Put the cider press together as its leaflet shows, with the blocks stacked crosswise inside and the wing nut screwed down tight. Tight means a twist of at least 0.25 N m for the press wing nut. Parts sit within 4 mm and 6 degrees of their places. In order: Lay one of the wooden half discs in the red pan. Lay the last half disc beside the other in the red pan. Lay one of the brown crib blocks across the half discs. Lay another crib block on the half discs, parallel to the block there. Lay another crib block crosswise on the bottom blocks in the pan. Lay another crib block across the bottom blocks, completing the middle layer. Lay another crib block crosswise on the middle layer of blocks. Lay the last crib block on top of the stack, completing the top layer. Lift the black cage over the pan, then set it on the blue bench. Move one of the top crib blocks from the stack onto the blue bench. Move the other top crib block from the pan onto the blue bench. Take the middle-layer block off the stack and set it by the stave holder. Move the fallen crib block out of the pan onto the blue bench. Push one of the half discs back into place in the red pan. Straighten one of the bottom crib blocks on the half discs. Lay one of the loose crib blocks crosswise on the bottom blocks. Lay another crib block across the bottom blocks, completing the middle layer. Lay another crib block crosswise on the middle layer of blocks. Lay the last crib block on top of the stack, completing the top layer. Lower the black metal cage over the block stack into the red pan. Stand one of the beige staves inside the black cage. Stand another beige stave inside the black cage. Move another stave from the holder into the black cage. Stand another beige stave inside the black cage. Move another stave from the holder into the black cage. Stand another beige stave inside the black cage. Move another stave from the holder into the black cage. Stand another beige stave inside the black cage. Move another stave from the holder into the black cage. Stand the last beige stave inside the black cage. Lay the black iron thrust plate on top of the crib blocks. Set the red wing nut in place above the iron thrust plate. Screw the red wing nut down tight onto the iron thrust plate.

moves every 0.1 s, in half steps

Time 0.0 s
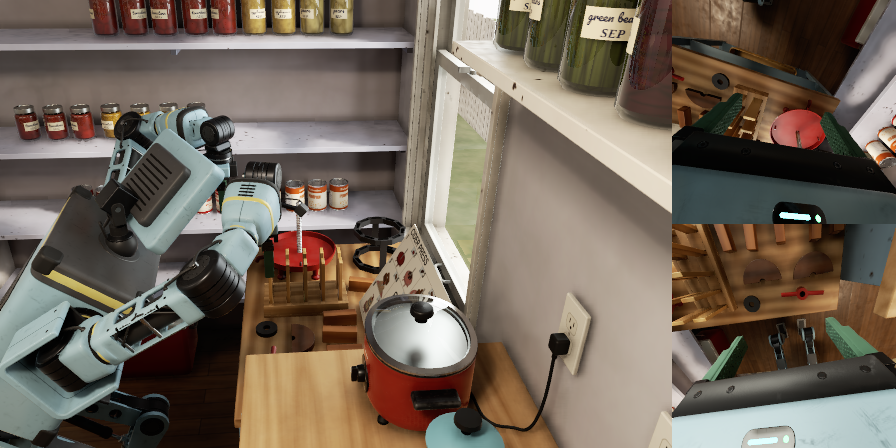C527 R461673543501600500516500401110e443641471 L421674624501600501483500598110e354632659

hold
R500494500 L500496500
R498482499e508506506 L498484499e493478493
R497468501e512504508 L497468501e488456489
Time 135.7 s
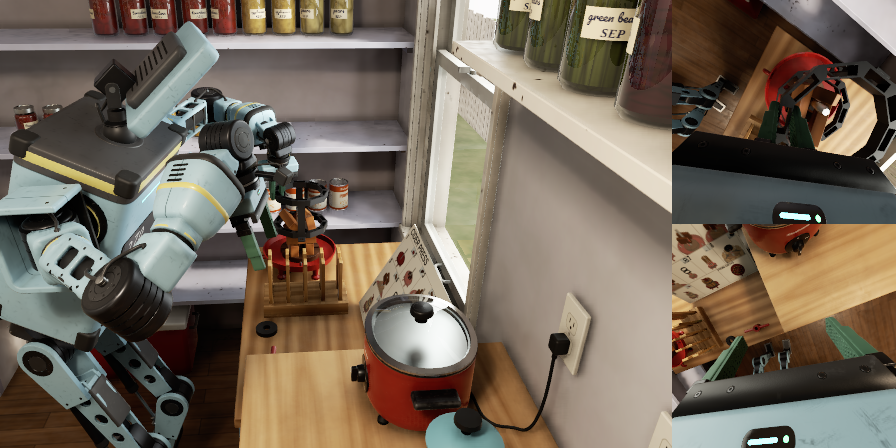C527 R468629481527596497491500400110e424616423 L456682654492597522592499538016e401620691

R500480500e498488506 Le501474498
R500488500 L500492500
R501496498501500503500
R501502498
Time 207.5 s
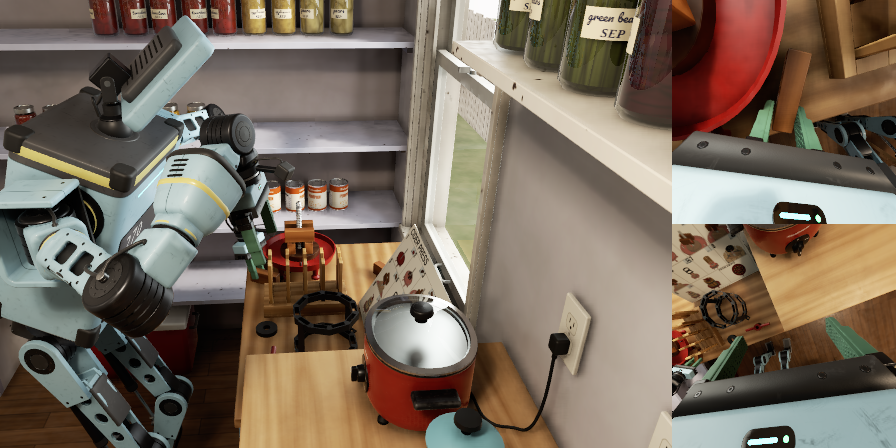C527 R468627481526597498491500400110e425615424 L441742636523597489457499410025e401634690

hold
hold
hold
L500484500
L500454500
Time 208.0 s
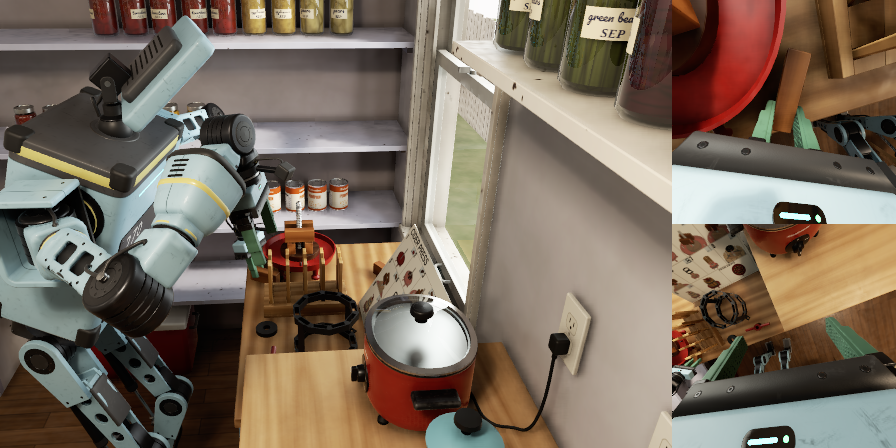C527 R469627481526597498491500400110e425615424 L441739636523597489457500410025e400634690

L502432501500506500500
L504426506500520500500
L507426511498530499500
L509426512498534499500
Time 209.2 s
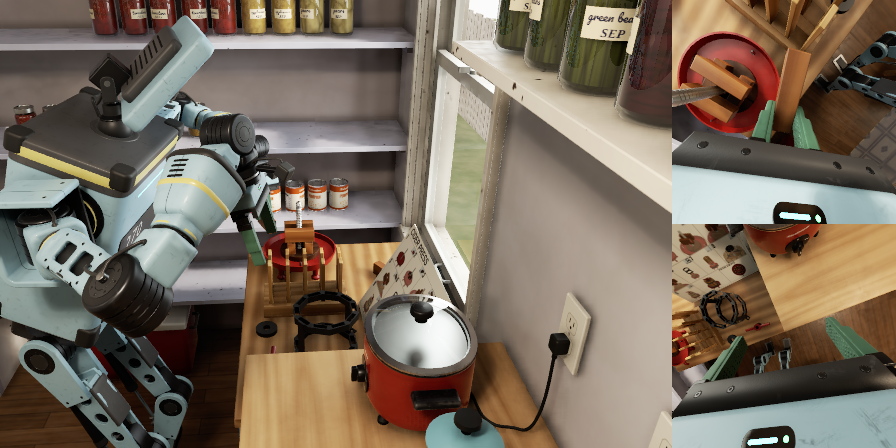C527 R468627481526597498491500400110e425615424 L446696645511597477411500455025e374623694

L528484554499536497500
L531494562501536498500
L537500564501536498500
L538504560501536498500
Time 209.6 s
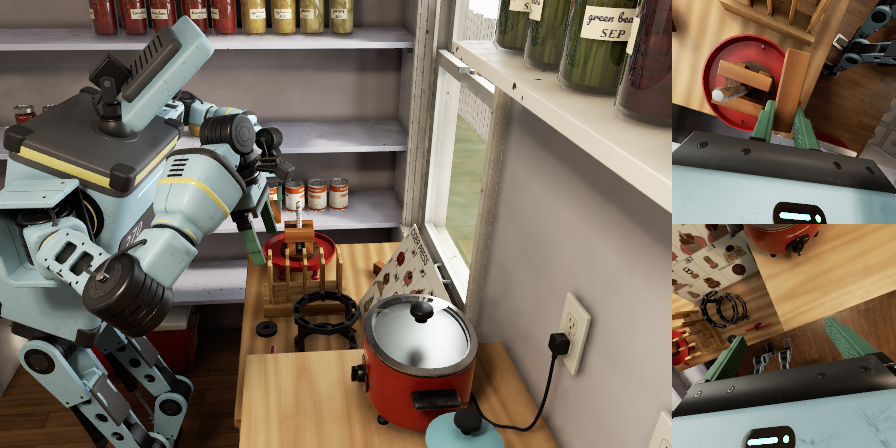C527 R468627481526597498491500400110e425615424 L454694659504596474401500484025e377623694

L541510546503528499500
L545516528
L540518512
L526512505500500500500
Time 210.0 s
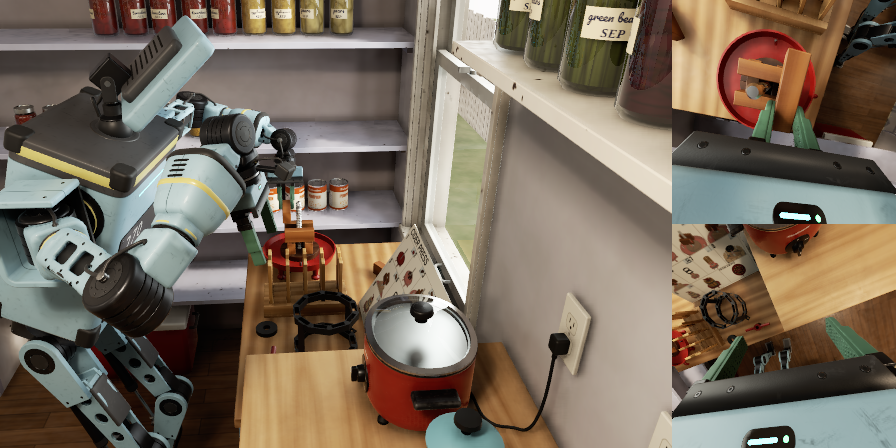C527 R469627481526597498491500400110e425615424 L462697664502597474400500493025e387624694

L512506502
hold
hold
L500500500
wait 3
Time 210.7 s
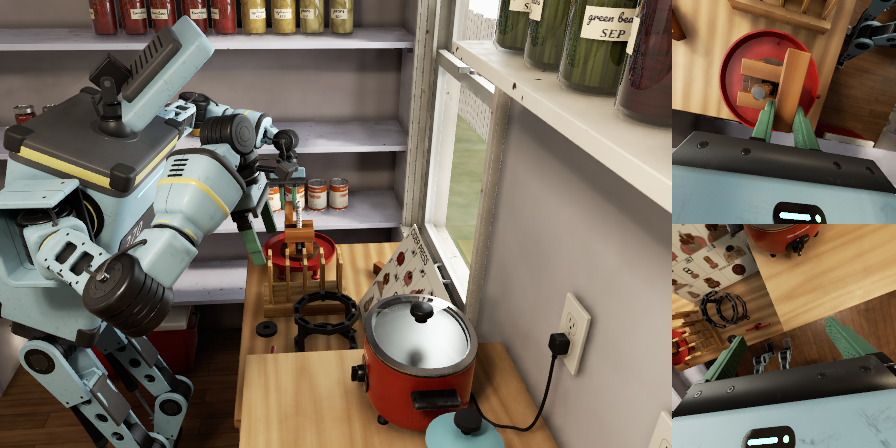C527 R469627481526597498491500400110e425615424 L463698665502597474400500493025e388625693

L504512506
L509524510501498503500
L508530507
L504530501
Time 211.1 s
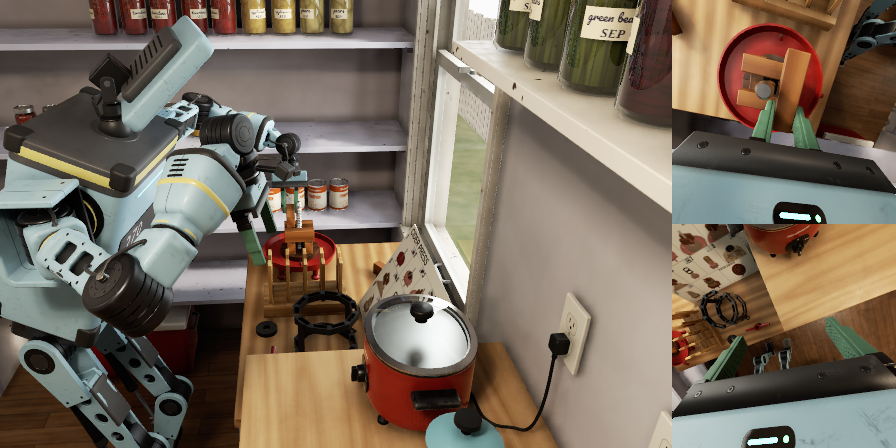C527 R469627481526597498491500400110e425615424 L465702666501597475400499492025e391625693

L500524500
L500516500
L500508500
L500506500
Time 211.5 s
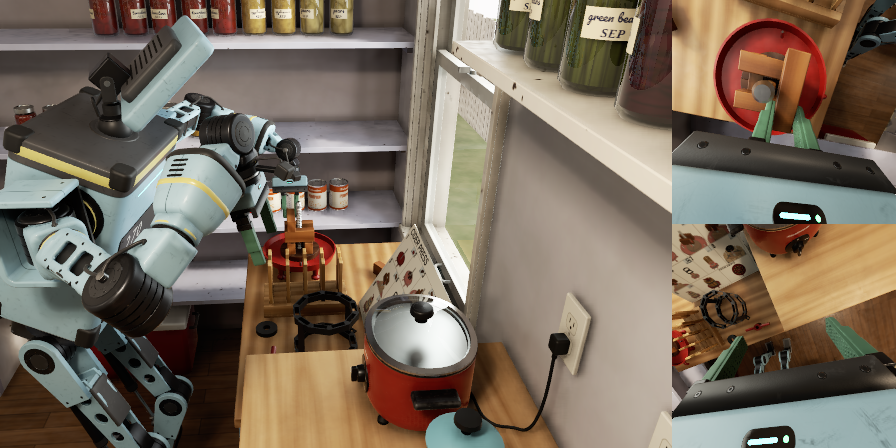C527 R468627481526597498491500400110e425615424 L465706666501597475400499492025e392626693

L500508500
hold
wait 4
L499508497500502500500
hold
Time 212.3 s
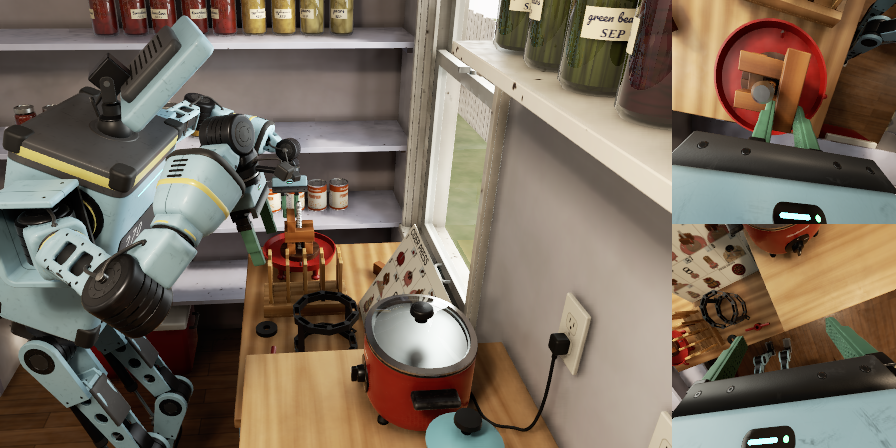C527 R468627481526597498491500400110e425615424 L465706666502597475400500493025e392626693

L499508497497502501510
L499508497497502501509
hold
L501500498500500500500
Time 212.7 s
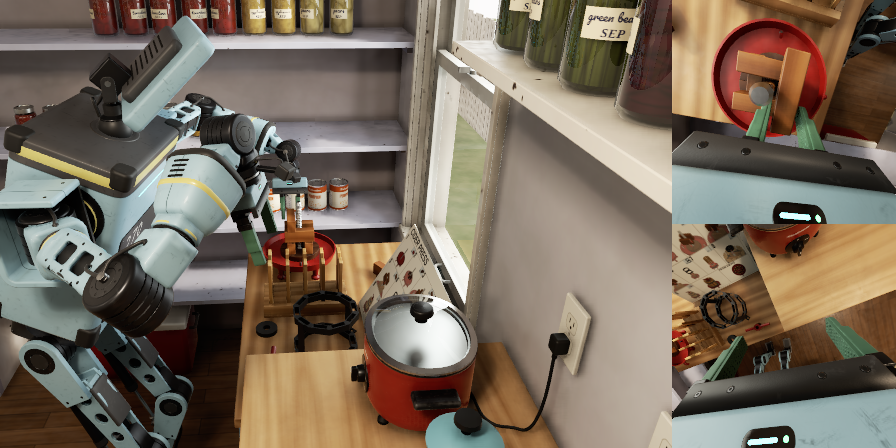C527 R469627481526597498491500400110e425615424 L465707666501597474400499493034e392626693

L500494500
L500468500
L499440502
L497422509504506499500
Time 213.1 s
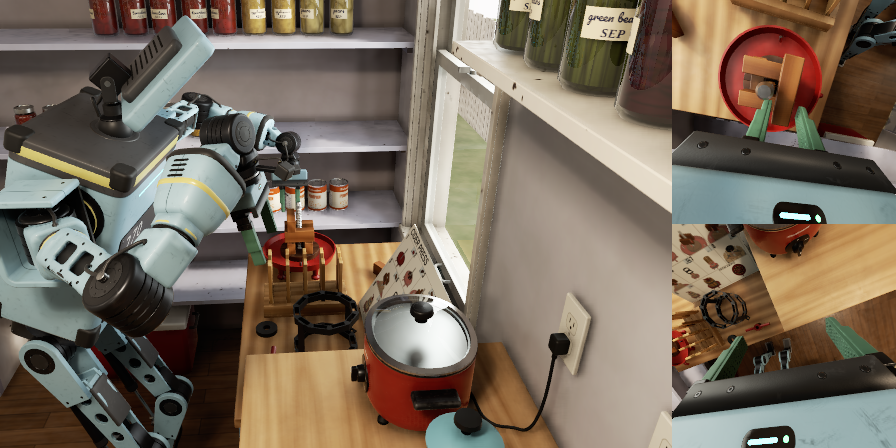C527 R469627481526597498491500400110e425615424 L465698666501597475400499494034e391625693

L499418516508514501500
L516422516515522501500
L539434509521528501506
L569460490522530499500
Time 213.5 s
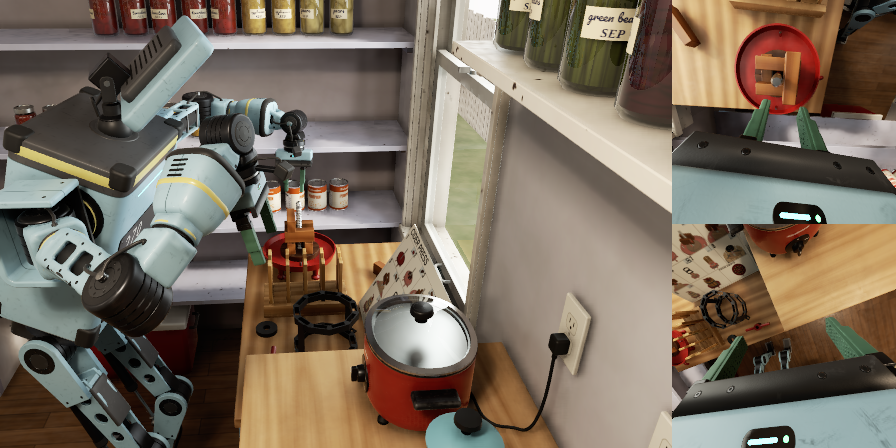C527 R468627481526597498491500400110e425615424 L470682669498599487401499511040e393624693

L588486471520526498515e597498477
L595500463520524496500e602494468
L597500464521524495511e600494461
L595504463519524494500e594498456
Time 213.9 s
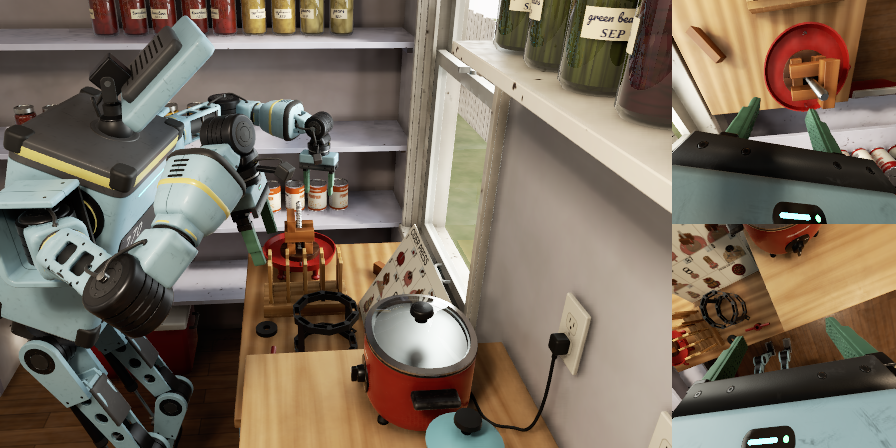C527 R469627481526597498491500400110e425615424 L491682661500600502404499529064e414623686

L595502463517526493510e589498451
L595512463517526493500e582500446
L593524465520526492510
L588540467521528488500
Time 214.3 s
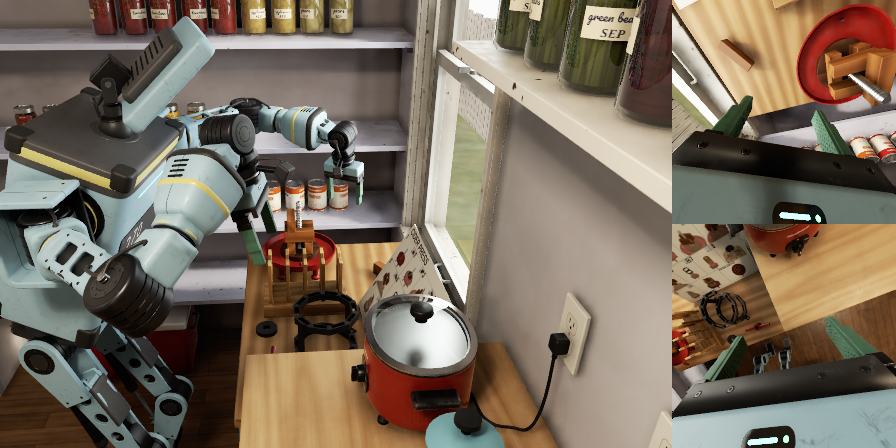C527 R469627481526597498491500400110e425615424 L511685653506599515412499547083e433623674

L580556471519528488511
L569572478517528487500
L560582481517526487506
L552590484515524486500
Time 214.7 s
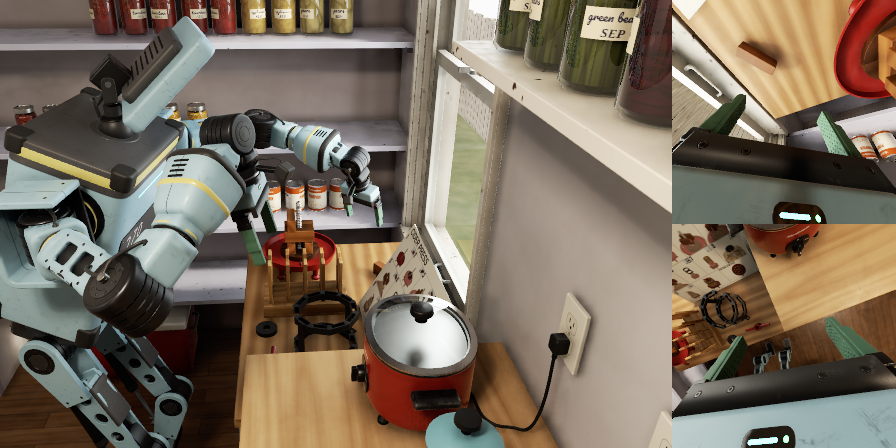C527 R468627481526597498491500400110e425615424 L525701647519595525423499564100e443629663

L548592485513524486500
L545594486513526486500
L545594486513524486509
L544588488512522485500
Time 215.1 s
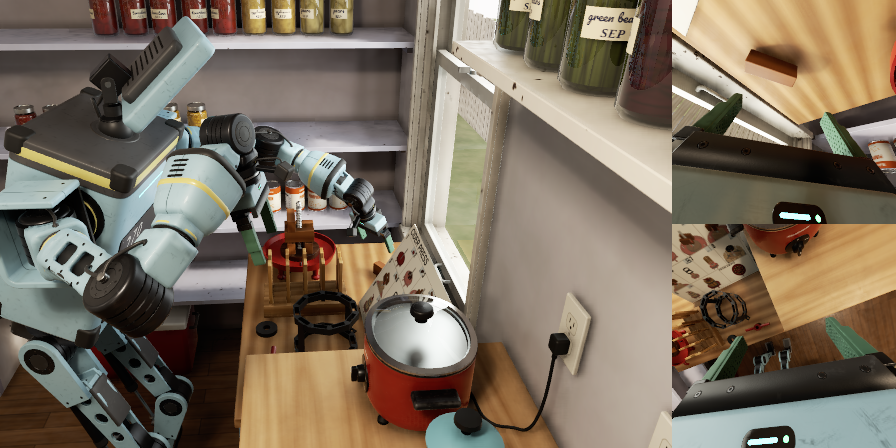C527 R468627481526597498491500400110e425615424 L534718644531591528434499575109e449640653

L538578488511522487500
L524552491507514492500
L511526498502506494500
L504510501
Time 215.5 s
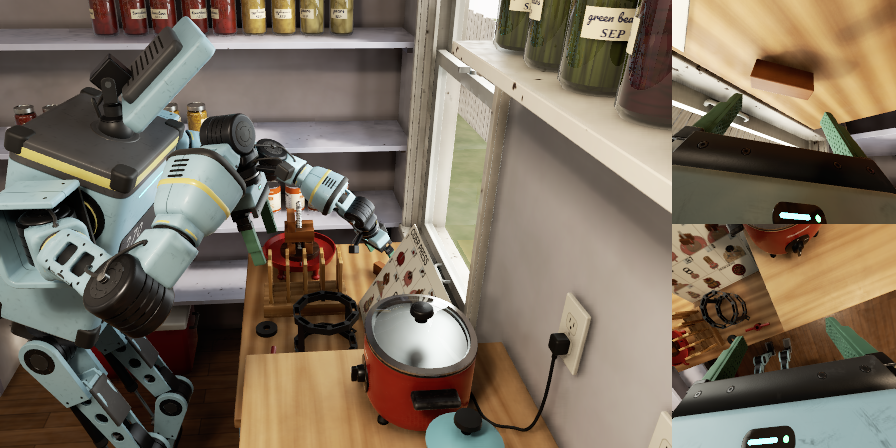C527 R469627481526597498491500400110e425615424 L540729641541587529443500582109e451647645

hold
hold
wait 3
L499502502
hold
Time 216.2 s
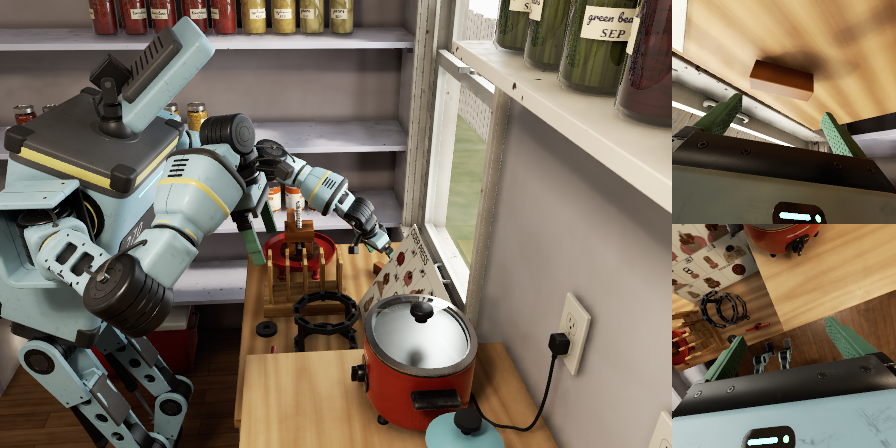C527 R468627481526597498491500400110e425615424 L540730641541587528443500582109e451648645

hold
hold
L503520492502502501500
L506540487
L503552491
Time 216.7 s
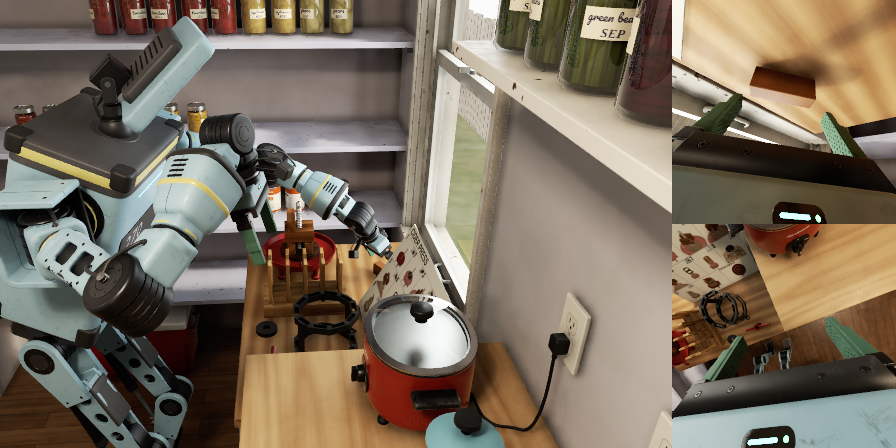C527 R468627481526597498491500400110e425615424 L540734640541587529444499583109e451651641

L503546497501500498500
L500536500
L500520500
L502508501
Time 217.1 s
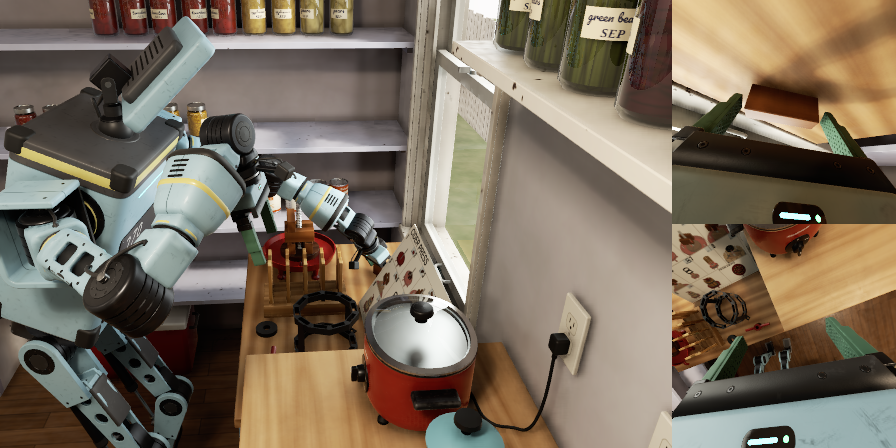C527 R468627481526597498491500400110e425615424 L541742640541587529444499583109e452656635

hold
hold
hold
L499500502500500500474
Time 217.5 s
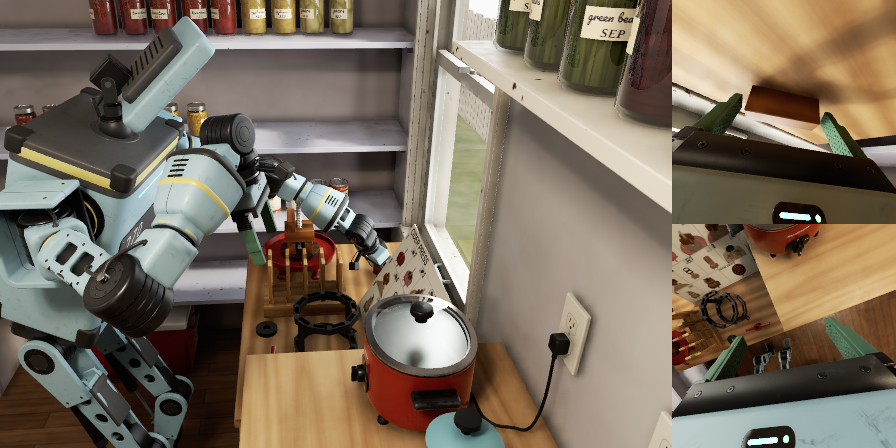C527 R468627481526597498491500400110e425615424 L541742640541587529444499583109e452656634

hold
L500500500
hold
L500484500
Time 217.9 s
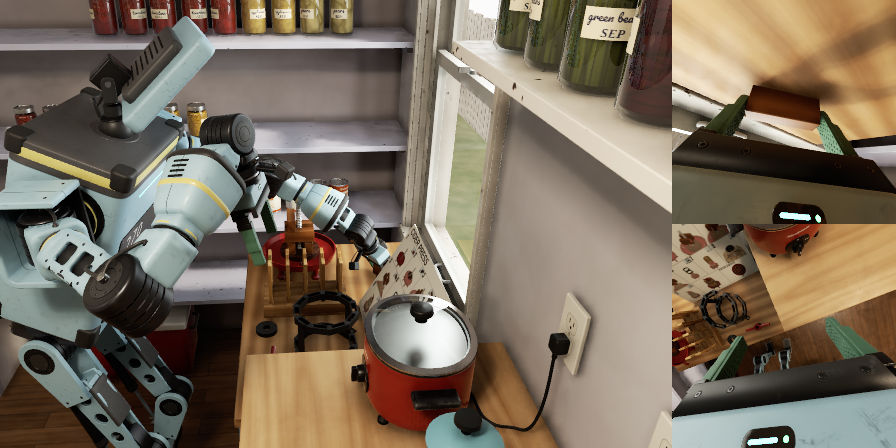C527 R468627481526597498491500400110e425615424 L541742640541587529443499583093e452656634

L499454497
L500424500500502500500
L501408498497508501500
L499402497497514501500
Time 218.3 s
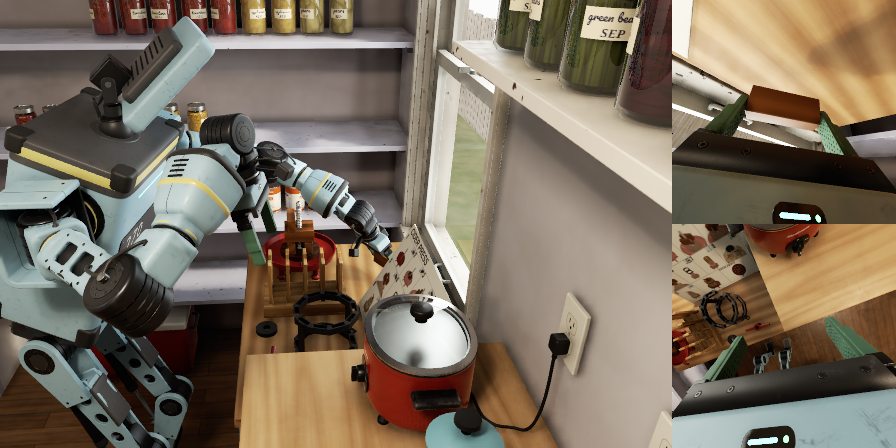C527 R469627481526597498491500400110e425615424 L541731640542586528445499583093e451647645

L499398497500516500500
L494398500500516500500e482436551
L484400503500518500500
L463412510499520502500
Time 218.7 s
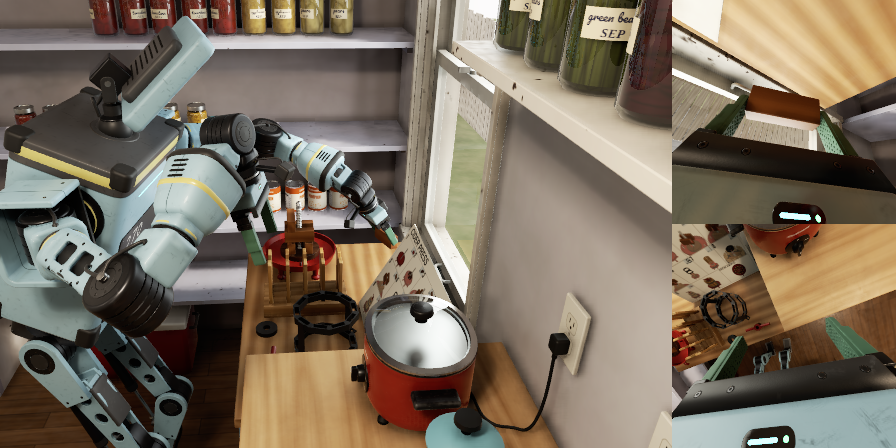C527 R469627481526597498491500400110e425615424 L540709639545586523455500589093e447633657

L438434521499520502500
L420454529498520499500
L410478534498518499500
L405494535499516502500
